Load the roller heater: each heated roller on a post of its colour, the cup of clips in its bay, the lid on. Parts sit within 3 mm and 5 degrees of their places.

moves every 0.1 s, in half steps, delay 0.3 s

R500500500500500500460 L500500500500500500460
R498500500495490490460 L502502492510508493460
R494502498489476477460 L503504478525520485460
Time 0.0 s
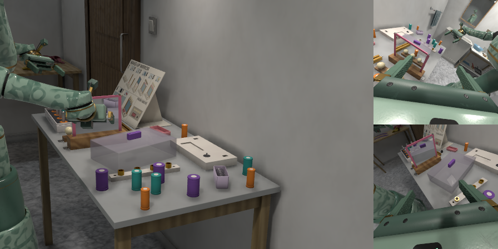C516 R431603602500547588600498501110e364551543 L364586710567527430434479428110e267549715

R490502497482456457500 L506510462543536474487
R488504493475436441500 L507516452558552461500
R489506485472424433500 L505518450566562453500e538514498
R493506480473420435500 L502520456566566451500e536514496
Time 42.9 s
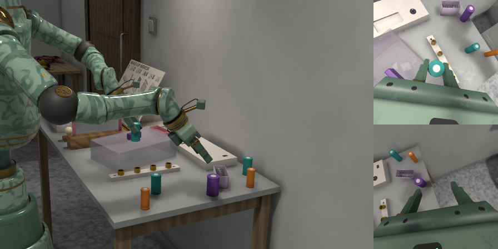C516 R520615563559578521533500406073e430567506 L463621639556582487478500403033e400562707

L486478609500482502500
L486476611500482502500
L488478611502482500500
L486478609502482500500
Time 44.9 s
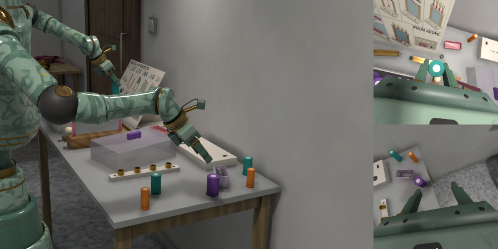C516 R520615563559578521533500406073e430567506 L425604750549582529552500414033e333530739

L407504565500474500500e445480481
L407502565500474500500
L407504565500474502500
L407506565500474502500
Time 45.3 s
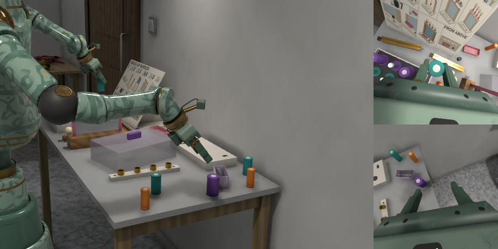C516 R520615563559578521533500406073e430567506 L405605765543582538567499426033e321524736

L407508565500474502500
L407510567502476500500e473492485
L407516565502476500500
L409524563500476500500
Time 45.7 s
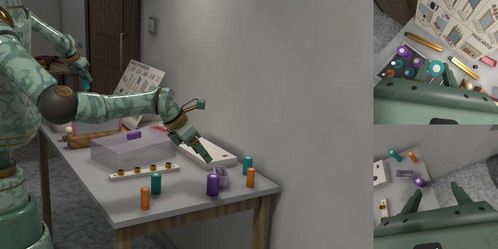C516 R520615563559578521533500406073e430567506 L385606779534582546580500440033e312519732

L413536561500476502500
L427552552500478502500
L444562539500480500500
L465556522500484500500
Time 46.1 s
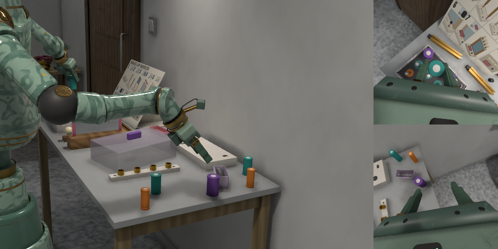C516 R520615563559578521533500406073e430567506 L365610793526582551590500456033e308518730

L486542509500490500500
L496524502
hold
hold
